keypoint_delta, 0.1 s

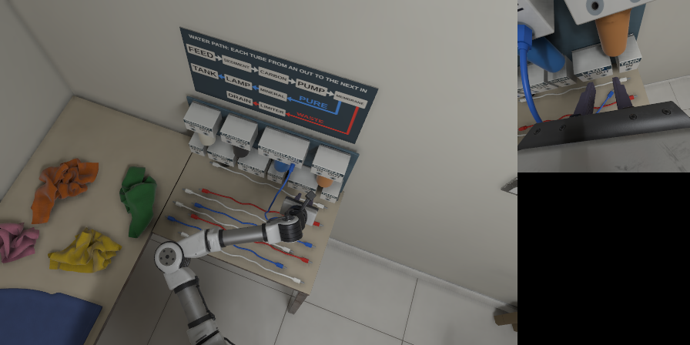R 146 1340 494, 28 69 67, 92 0 -39, 32. Base. Camera 1535, -1 91 40, 100 1 0

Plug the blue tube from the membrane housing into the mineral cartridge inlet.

R494545482507502499505502495 B500500500
